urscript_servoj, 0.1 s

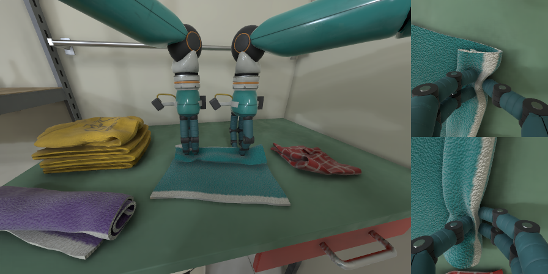R joints 89 35 -77 70 91 -85 46, 533 -95 893, -7 -1 -100, 99 10 -7, 5, tips 0 -16 145, 12 6 148, -12 5 149. L joints 103 28 -101 65 113 -71 -124, 531 38 894, -7 -2 -100, 99 8 -7, 6, tips 0 13 145, 12 -10 146, -12 -12 147. Torso joints 481. Base. Head 0 24. Camera 200 0 1071, 91 0 -41, 0 -100 0
servoj([1.5497, 0.6171, -1.3524, 1.2138, 1.5965, -1.4870, 0.7999]) # right
rq_move(245) # right
set_thumb([0.000, -0.016, 0.145]) # right
set_index([0.012, 0.006, 0.148]) # right
set_middle([-0.012, 0.005, 0.149]) # right
servoj([1.8003, 0.4960, -1.7691, 1.1278, 1.9786, -1.2314, -2.1724]) # left
rq_move(242) # left
set_thumb([0.000, 0.013, 0.145]) # left
set_index([0.012, -0.010, 0.146]) # left
set_middle([-0.012, -0.012, 0.147]) # left
set_torso([0.481])
set_base([0.000, 0.000, 0.0000])
set_head([-0.0015, 0.4183])

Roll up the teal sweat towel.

servoj([1.5555, 0.5932, -1.3504, 1.1550, 1.5902, -1.4863, 0.7495]) # right
rq_move(255) # right
set_thumb([0.000, -0.005, 0.141]) # right
set_index([0.012, -0.004, 0.143]) # right
set_middle([-0.012, -0.008, 0.142]) # right
servoj([1.7938, 0.4814, -1.7678, 1.0883, 1.9739, -1.2359, -2.1748]) # left
rq_move(254) # left
set_thumb([0.000, 0.002, 0.140]) # left
set_index([0.012, -0.003, 0.143]) # left
set_middle([-0.012, -0.002, 0.144]) # left
set_base([0.000, 0.000, 0.0001])
